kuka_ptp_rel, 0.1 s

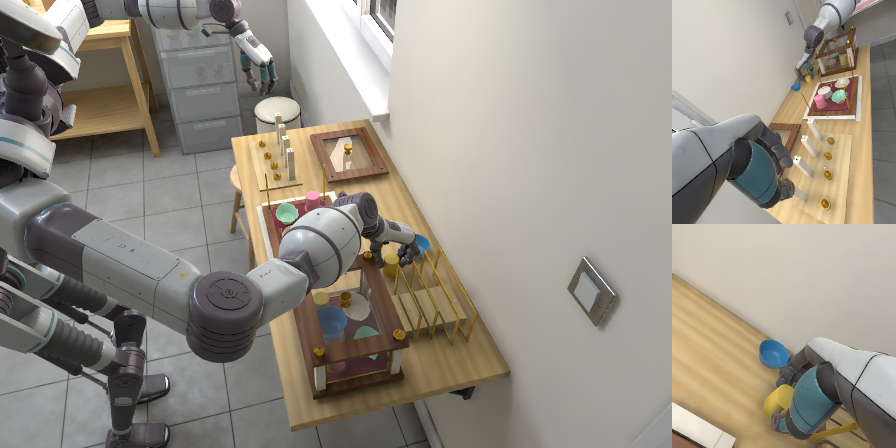R joints 102 43 -94 90 47 -55 62, 859 -189 48, 0 0 -100, 100 1 0, 35, tips 22 28 153, 34 83 155, 9 84 155. L joints 93 87 -68 108 106 -57 -28, 620 461 236, 0 -1 -100, -71 70 0, 17, tips 21 -39 154, 34 -76 155, 9 -76 155. Torso joints 460. Base. Camera 479 -1037 1067, 19 69 -70, 97 -25 1

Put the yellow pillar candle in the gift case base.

R: GRIP(20.0)
R: SET_thumb({thumb_x 0.0, thumb_y 4.1, thumb_z -0.9})
R: SET_index({index_x -0.9, index_y -3.1, index_z -0.8})
R: SET_middle({middle_x 0.0, middle_y 2.9, middle_z -0.8})
L: GRIP(17.5)
